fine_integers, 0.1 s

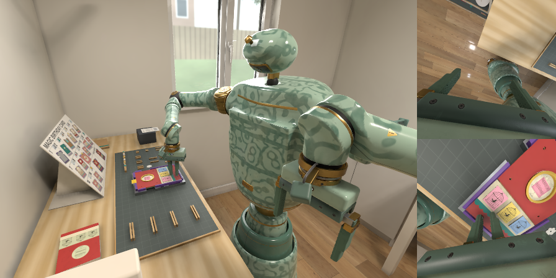R 329 -298 48, 0 1 -100, 76 -65 0, 17. L 335 320 250, -1 0 -100, -1 -100 0, 110. Base. Camera 651 454 555, -52 -76 -39, -83 56 1
32917,-29790,4774,-28488,-13113,-25,1675,33455,31994,24967,31376,-128,-137,11000,0,0,0

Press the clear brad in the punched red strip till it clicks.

33454,-30773,5685,-28704,-12829,-92,1695,33580,31946,24992,31382,-127,-145,11000,4,6,1
